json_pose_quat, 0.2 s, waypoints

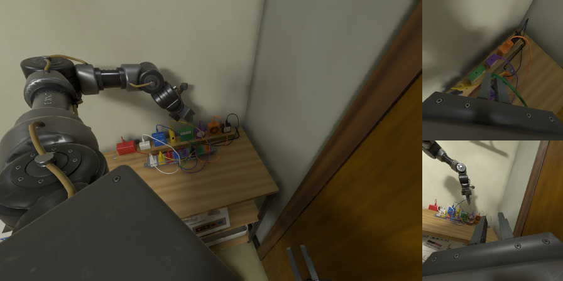R 360 -25 168, 50 78 38, 62 -63 48, 25. L 516 561 200, 51 8 -86, 6 -100 -6, 9. Base. Head 43 46. Camera 109 54 730, 51 47 -72, 68 -74 0
{"right": {"position": [0.360, -0.025, 0.168], "rotation": [0.189, -0.400, -0.389, -0.808], "gripper": 0.025}, "left": {"position": [0.516, 0.561, 0.200], "rotation": [0.038, -0.964, -0.022, -0.264], "gripper": 0.009}, "base": [0.000, 0.000, 0.000], "head": [0.743, 0.805]}

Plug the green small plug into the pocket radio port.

{"left": {"position": [0.518, 0.603, 0.178], "rotation": [0.033, -0.960, -0.107, -0.258], "gripper": 0.000}}
